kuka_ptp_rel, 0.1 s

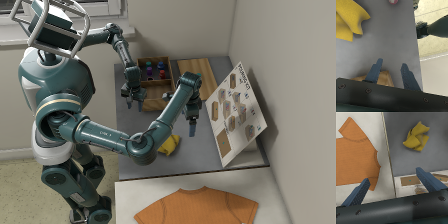R joints 96 41 -82 90 -86 102 -131, 501 -209 319, 0 0 -100, 0 100 0, 110. L joints 65 40 -88 123 66 -89 140, 333 118 108, 0 0 -100, -84 54 0, 45. Torso joints 461. Base. Camera 206 -1177 1421, 15 68 -72, 98 -20 1

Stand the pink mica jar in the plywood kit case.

L: PTP_REL {A1 0.17, A2 -4.19, A3 -0.80, A4 -0.84, A5 0.02, A6 -0.73, A7 3.33}
